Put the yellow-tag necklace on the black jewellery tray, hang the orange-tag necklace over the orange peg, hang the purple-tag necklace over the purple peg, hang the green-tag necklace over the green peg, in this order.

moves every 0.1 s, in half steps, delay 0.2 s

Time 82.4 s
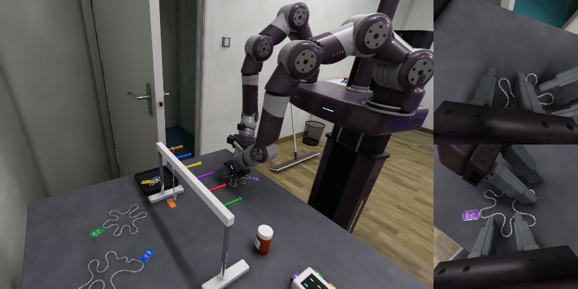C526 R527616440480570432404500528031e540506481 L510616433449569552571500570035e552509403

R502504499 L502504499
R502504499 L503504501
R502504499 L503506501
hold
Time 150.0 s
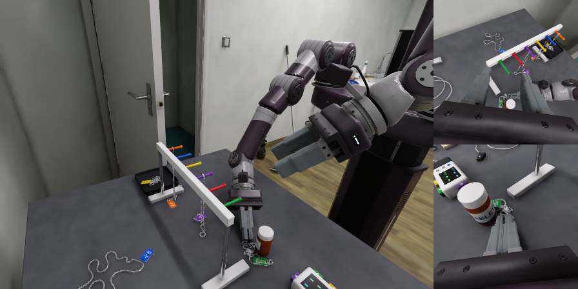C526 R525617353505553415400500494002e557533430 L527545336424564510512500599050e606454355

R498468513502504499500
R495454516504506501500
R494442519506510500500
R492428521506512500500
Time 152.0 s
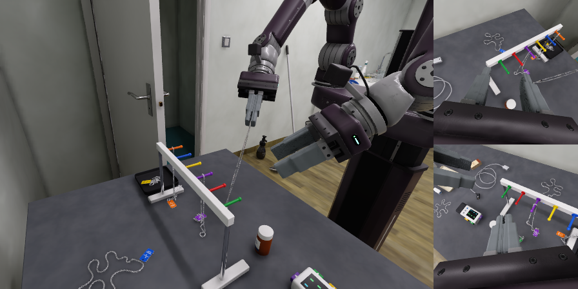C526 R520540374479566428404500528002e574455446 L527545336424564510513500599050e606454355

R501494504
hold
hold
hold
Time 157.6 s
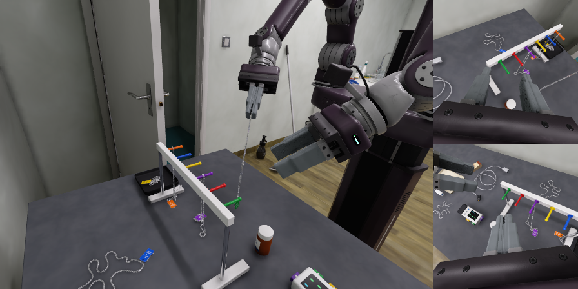C526 R520538374479566428404500528002e574454447 L527545336424564510512500599050e606454355

hold
hold
hold
hold
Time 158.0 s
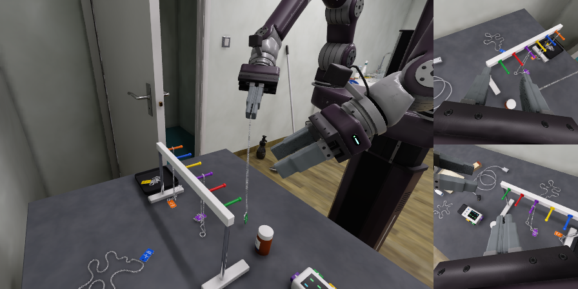C526 R520538374479566428404500528002e574454447 L527545336424564510512500599050e606454355

hold
hold
hold
hold
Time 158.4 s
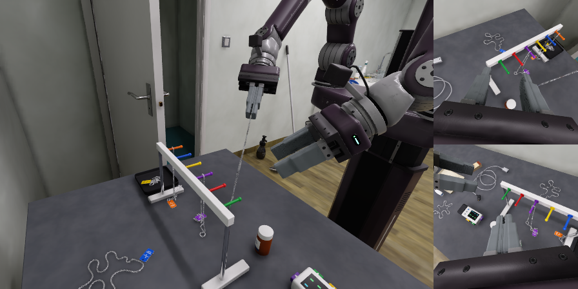C526 R520538374479566428404500528002e574454447 L527545336424564510512500599050e606454355

hold
hold
hold
hold
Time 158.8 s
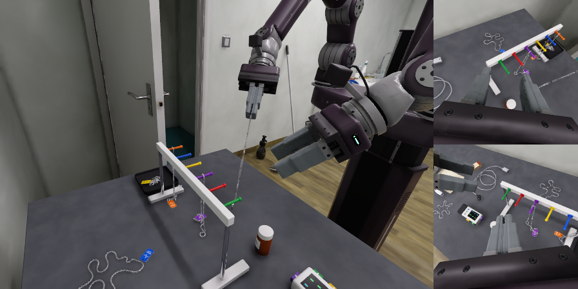C526 R520538374479566428404500528002e574454447 L527545336424564510512500599050e606454355

hold
hold
hold
hold
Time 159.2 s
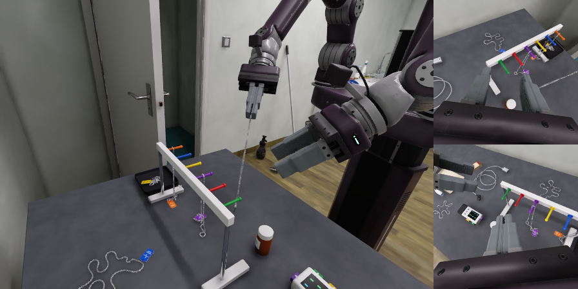C526 R520538374479566428404500528002e574454447 L527545336424564510512500599050e606454355

hold
hold
hold
hold
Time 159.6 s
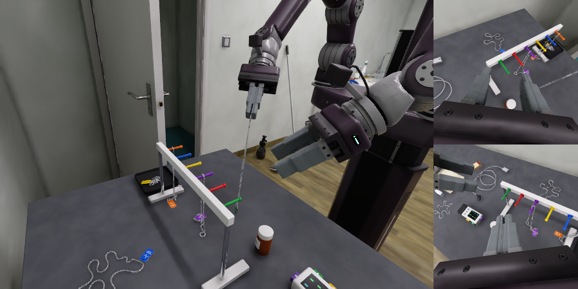C526 R520538374479566428404500528002e574454447 L527545336424564510512500599050e606454355

hold
hold
hold
hold
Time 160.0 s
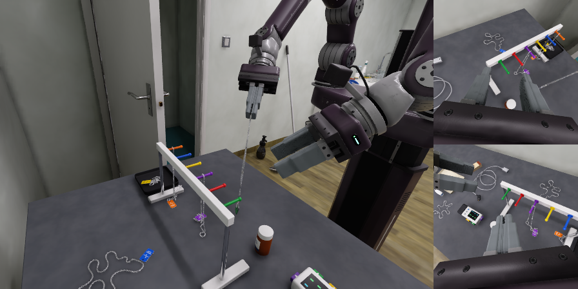C526 R520538374479566428404500528002e574454447 L527545336424564510512500599050e606454355

hold
R502512506500502500500
R502528512502504499500
R501544523502506499500
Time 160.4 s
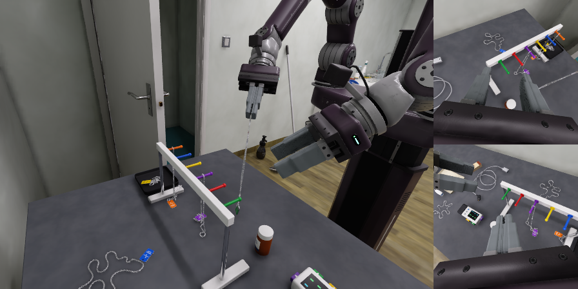C526 R520538374479566428404500528002e574454446 L527545336424564510512500599050e606454355

R499554530502508499500
R500556538502510499500
R501552544502512499500 L501498504
R500548546503512501500 L502502508
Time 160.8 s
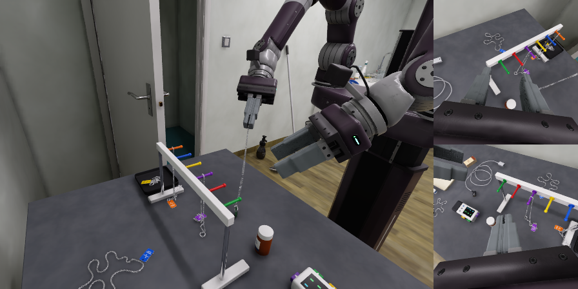C526 R520549379476568430406500533002e572460447 L527545336424564510512500599050e606454355

R500546546503510501500 L504506513500500500503
R500546544502510499500 L505514522499502498500
R500546544500510500500 L506522532499504498503
R501544544500510500500 L508530544500504500500
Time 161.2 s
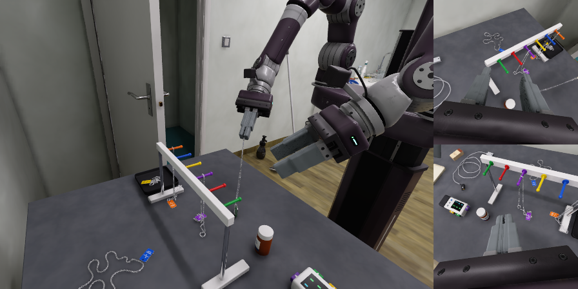C526 R520560389470568433409500541002e572466450 L528547338424565510513500599053e605455356

R501544544500512500500 L510536549500504500503
R500544540500510500500 L511540553499506498500
R501544535500508500500 L512540555499506498504
R500544527501508502500 L509540554499506498500
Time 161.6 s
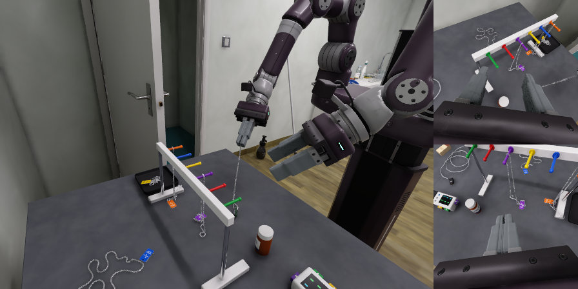C526 R519571398465568436412500548002e570472452 L529554347425565512516500599059e602459359

R501544523501508502500 L509540554499506498503
R502544520500508500500 L512542555499506498500
R502544520500508500500 L512542555500506500503
R500544521502506499500 L511540553500506500500
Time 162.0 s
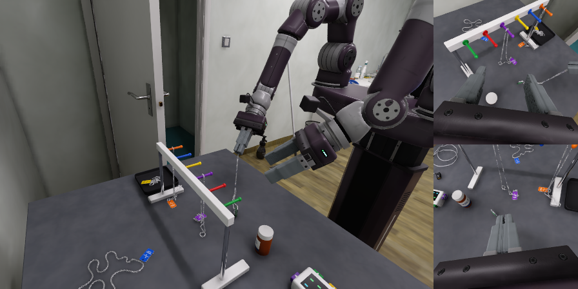C526 R519581403462568438415500553002e569480453 L531564359427567515520500598066e599464363

R500542519500506500500 L511540553501506497504
R502542518501506502500 L511540553501506497500
R502544520501508502500 L512540555499506498503
R502544520500508500500 L512542555499506498500
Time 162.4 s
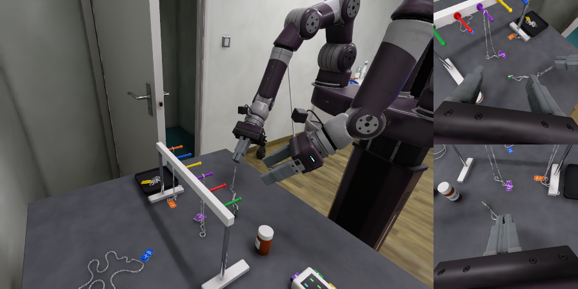C526 R519591408459568440417500556002e566488454 L533573370428568518525500597073e595470368

R500542521500506500500 L511540553500506500503
R501540523500506500500 L511540553500506500500
R500538527500508500500 L512542555499506498503
R502536531501508502500 L513540553499506498500
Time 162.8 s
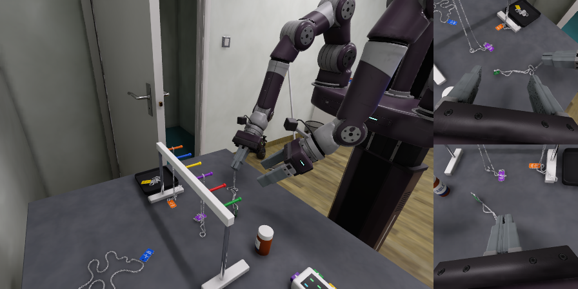C526 R519601412456568442420500560002e564497455 L535583382430568521529500596079e591478374

R500536534501508502500 L512536549500506500500
R502536533500508500500 L510532543500506500500
R502534531500506500500 L509526535499506498503
R500528527500506500500 L506518525
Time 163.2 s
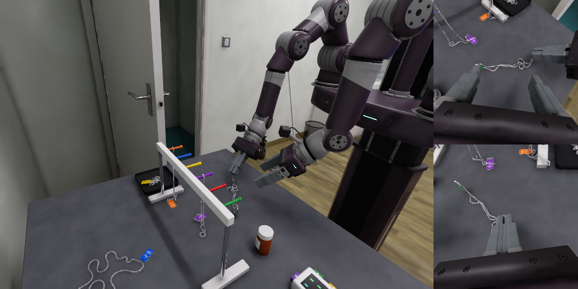C526 R518610419453568444424500565002e563504458 L537592393432569523533500594082e587485381

R501522523502506499500 L505510515
R504512511
hold
hold
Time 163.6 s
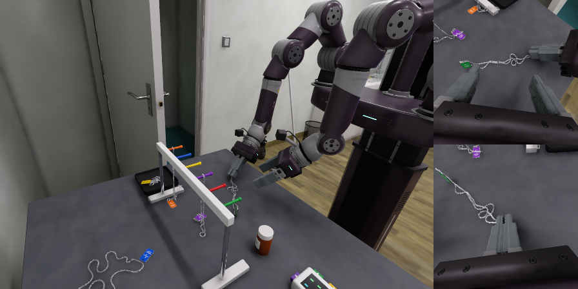C526 R518616424451569446426500568002e562509460 L537596398433570525535500594085e587488384

hold
hold
hold
hold
R501498497 L504500499
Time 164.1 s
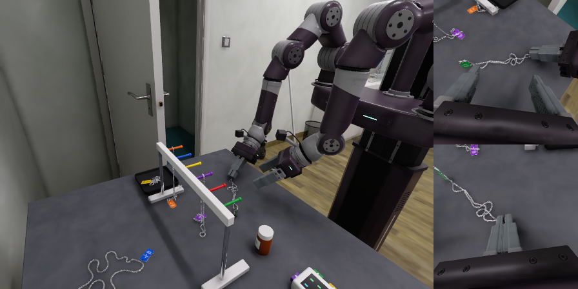C526 R518616424451569447427500568002e562509460 L537595398433570525535500594085e587488384

hold
L502498499
hold
L502498499
L497502503500500500480
L488508508
L472516517500496500460
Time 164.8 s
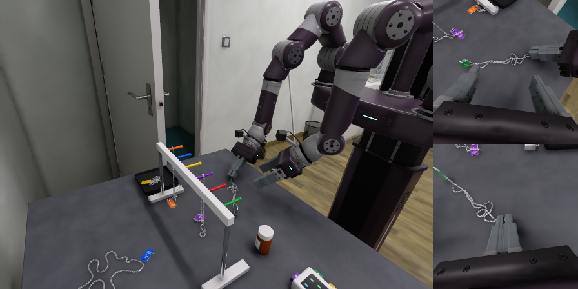C526 R518616424451569447427500568002e562509459 L537596398433570525535500594085e586488384

L453526530500494500500
L447532536500494500482
L450530533501494502500
L453526530501494502500
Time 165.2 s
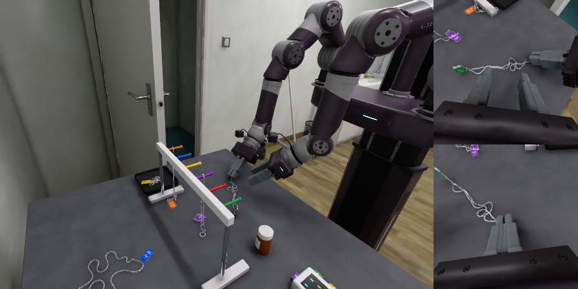C526 R518616424451569447427500568002e562509459 L529601403432570523532500595031e583495390

L456530527
L460536526498494501500
L473536519
L490526509
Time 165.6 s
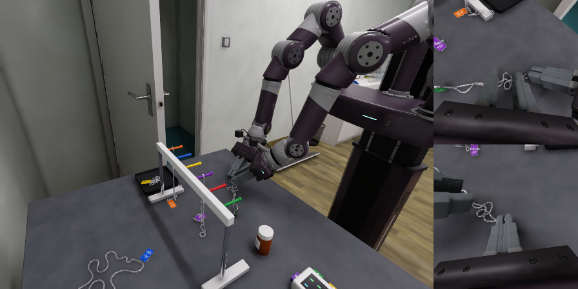C526 R518616424451569447427500568002e562509459 L518608410431570521529499596027e589509394

L501518502e518536498
hold
L502500499
hold
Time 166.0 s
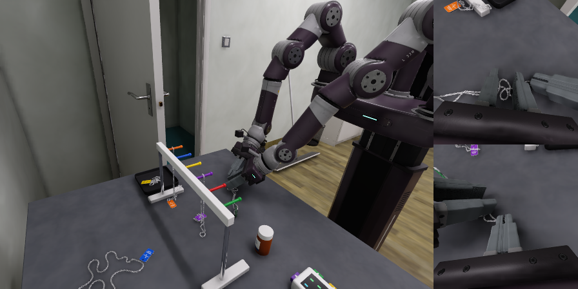C526 R518616424451569447427500568002e562509459 L515614412431570520527500596027e595517394

hold
hold
L502500499
L500504500
L500506500
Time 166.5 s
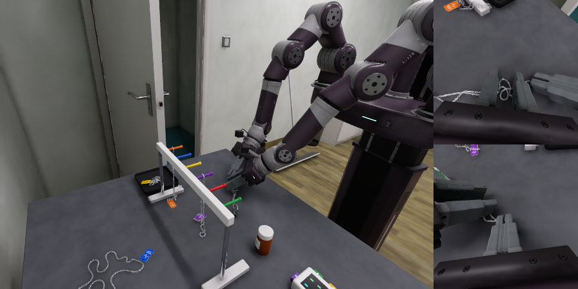C526 R518616424451569447427500568002e562509459 L515614412431570520527500596027e594518394

L502506499
L500504500
L502504499
L504506499
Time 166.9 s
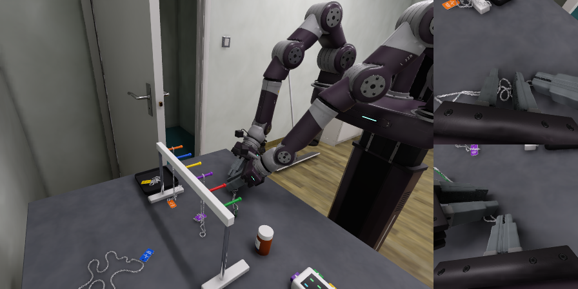C526 R518616424451569447427500568002e562509459 L515616412431570520527500596027e594519394

L502506499
L502506499
hold
hold
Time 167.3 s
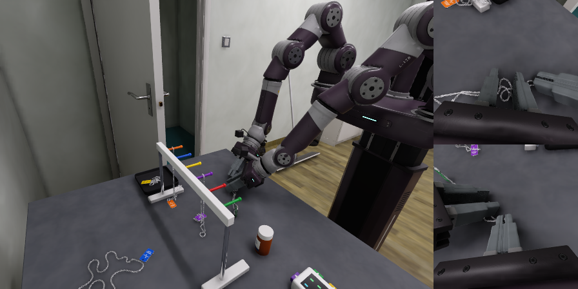C526 R518616424451569447427500568002e562509459 L515617412431569520527500596027e594520394

L502504499500500500496
L502502499
L502500499
L502500499499500498496
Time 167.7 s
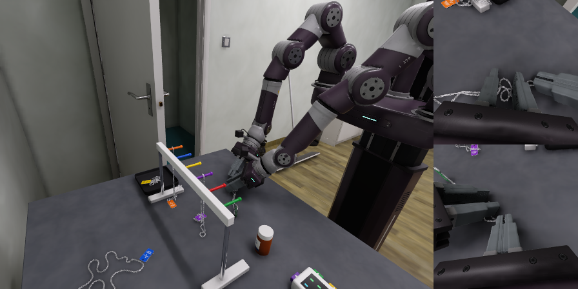C526 R518616424451569447427500568002e562509459 L515617412430569520527500596023e594520394

hold
L502500499500500500496
hold
L502500499500500500496
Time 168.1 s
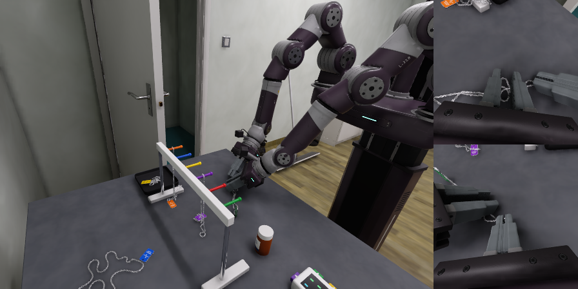C526 R518616424451569447427500568002e562509459 L515617412431570520527500596015e594520394

hold
L502502499500500500497
hold
L502500499500500500497
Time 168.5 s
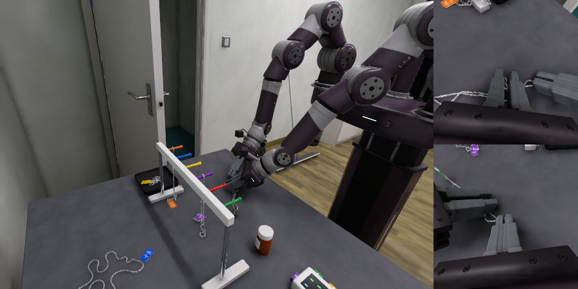C526 R518616424451569447427500568002e562509459 L515617412431569520528500596008e594520394

hold
L502502499
hold
L502502499500500500497
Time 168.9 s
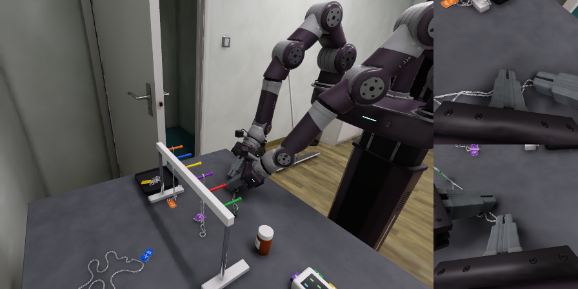C526 R518616424451569447427500568002e562509459 L515617412431569520528500596002e594520394

hold
hold
L502502499499500498505
hold
